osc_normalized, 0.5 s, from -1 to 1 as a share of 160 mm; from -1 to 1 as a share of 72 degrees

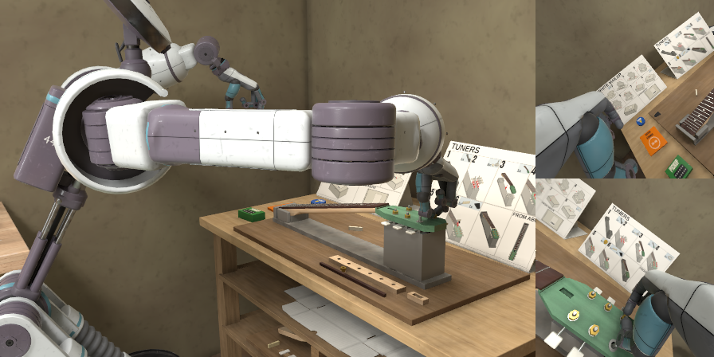R 773 -241 168, -1 0 -100, 96 28 -1, 0, tips 25 44 133, 27 72 135, 9 55 83. L 561 517 352, 1 0 -100, -100 0 -1, 42, tips 22 -16 147, 21 -101 148, 9 -55 93. Base. Camera -19 -1274 566, 33 92 -23, 94 -35 -4

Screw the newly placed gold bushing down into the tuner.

[-0.022, 0.002, 0.002, -0.004, 0.003, -0.667, 1.00, 0.000, 0.000, 0.000, 0.001, -0.011, -0.005, 0.000, 0.007, -0.015, 0.000, 0.000, 0.000, 0.000, 0.000, 0.000, 0.30, 0.000, 0.000, 0.000, 0.000, 0.000, 0.000, 0.000, 0.000, 0.000, 0.000, 0.000, 0.000]
